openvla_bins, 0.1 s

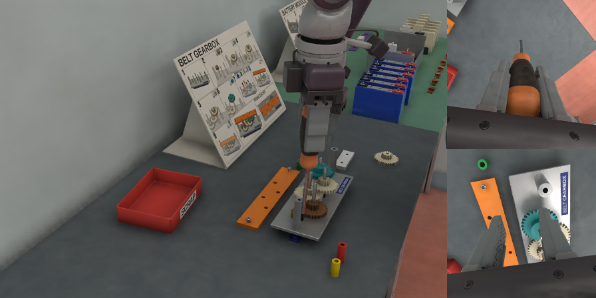R 219 -31 1244, -3 88 48, 89 24 -38, 42. L 130 -17 800, -1 88 47, 10 47 -88, 30. Base. Camera 1541, 2 -88 -47

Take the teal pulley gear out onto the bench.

129 134 117 128 128 128 114 128 128 128 128 128 128 56 128 128 128
